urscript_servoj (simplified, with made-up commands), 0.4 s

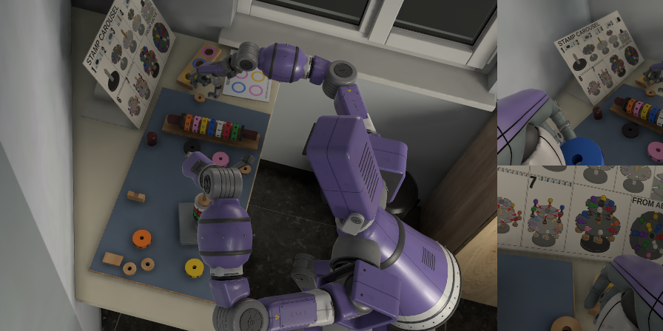R joints 123 74 -86 78 89 -48 31, 630 -453 32, 12 32 -94, 94 -35 0, 27, tips 16 18 106, 16 76 108, 6 44 74, -10 40 66. L joints 148 35 -71 97 101 -78 48, 509 -2 290, -16 -30 -94, -88 47 0, 32, tips 15 -15 110, 15 -78 110, 7 -44 63, -10 -42 56. Torso joints 243. Base. Camera 390 740 1539, 2 -54 -84, -97 -21 12
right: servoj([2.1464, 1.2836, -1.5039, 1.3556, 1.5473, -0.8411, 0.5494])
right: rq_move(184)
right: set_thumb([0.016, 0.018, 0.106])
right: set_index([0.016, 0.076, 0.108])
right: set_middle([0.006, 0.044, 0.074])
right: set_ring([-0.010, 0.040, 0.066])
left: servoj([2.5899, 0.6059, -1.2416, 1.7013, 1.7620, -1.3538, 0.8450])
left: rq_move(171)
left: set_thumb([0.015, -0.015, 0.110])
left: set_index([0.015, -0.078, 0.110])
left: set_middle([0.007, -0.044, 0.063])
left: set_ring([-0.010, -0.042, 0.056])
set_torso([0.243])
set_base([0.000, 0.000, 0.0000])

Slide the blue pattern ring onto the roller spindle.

right: rq_move(182)
right: set_thumb([0.017, 0.018, 0.107])
right: set_ring([-0.010, 0.040, 0.067])
left: servoj([2.5714, 0.6154, -1.2466, 1.7275, 1.7465, -1.3379, 0.8550])
left: rq_move(212)
left: set_thumb([0.016, -0.023, 0.109])
left: set_index([0.016, -0.070, 0.109])
left: set_middle([0.007, -0.044, 0.064])
left: set_ring([-0.010, -0.041, 0.057])
set_base([0.000, 0.000, -0.0001])
